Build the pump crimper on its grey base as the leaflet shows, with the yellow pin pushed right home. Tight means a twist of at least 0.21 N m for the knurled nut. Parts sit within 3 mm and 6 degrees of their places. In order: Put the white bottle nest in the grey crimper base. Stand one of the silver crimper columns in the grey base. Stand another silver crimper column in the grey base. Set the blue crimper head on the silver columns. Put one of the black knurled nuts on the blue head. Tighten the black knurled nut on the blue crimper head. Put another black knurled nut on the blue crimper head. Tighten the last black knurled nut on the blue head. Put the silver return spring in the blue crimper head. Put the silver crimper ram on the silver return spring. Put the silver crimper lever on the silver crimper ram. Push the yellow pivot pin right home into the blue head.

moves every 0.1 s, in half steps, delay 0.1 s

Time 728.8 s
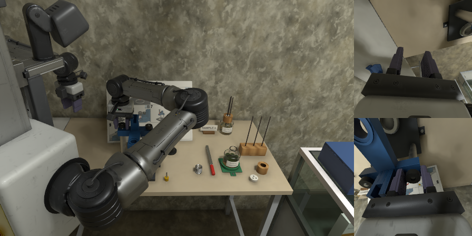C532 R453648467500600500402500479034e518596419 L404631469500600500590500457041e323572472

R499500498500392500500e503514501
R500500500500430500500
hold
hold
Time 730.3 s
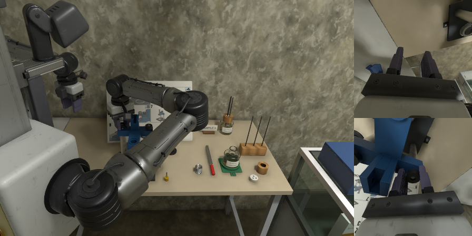C532 R452648467500600500409500459028e518597419 L404631469500600500590500457041e323572472

R500502500500614500500
R500502500500616500500e498482496
R500502500500616500500
R500502500500616500500
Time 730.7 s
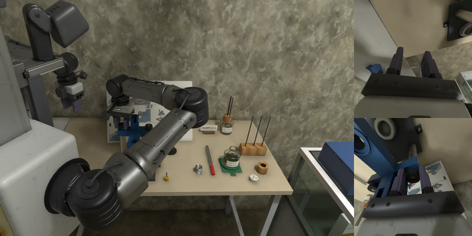C532 R453648467500600500408500539028e518593418 L404631469500600500590500457041e323572472

R500502500500614500500e495482498
R500502500500616500500
R500502500500616500500
R500502500500616500500e493480499
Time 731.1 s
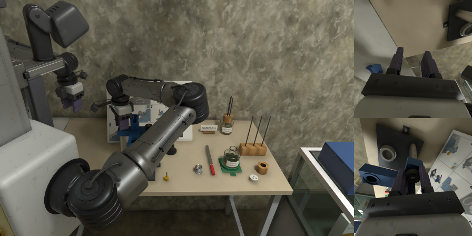C532 R453648467500600500466500594028e517590418 L404631469500600500590500457041e323572472

R498502501500614500500
R498502501500616500500e490474498
R498502501500616500500
R498502501500616500500
